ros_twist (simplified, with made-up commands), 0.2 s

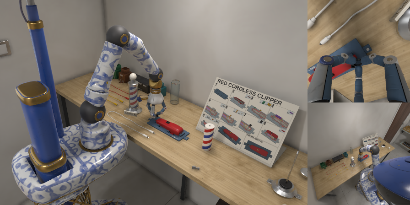R 437 19 43, -1 -1 -100, 82 57 -1, 15, tips 0 -15 132, 13 7 132, -14 8 132. Base. Camera -370 -923 872, 55 65 -52, 77 -64 1

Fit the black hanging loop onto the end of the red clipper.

twist: {linear: {x: -0.006, y: 0.004, z: -0.060}, angular: {x: 0.00, y: 0.00, z: -0.09}}
gripper: {position: 0.000}
thumb: {thumb_x: 0.000, thumb_y: 0.000, thumb_z: 0.000}
index: {index_x: 0.000, index_y: 0.000, index_z: 0.000}
middle: {middle_x: 0.000, middle_y: 0.000, middle_z: 0.000}
cmd_vel: {linear: {x: 0.000, y: 0.000}, angular: {z: 0.00}}
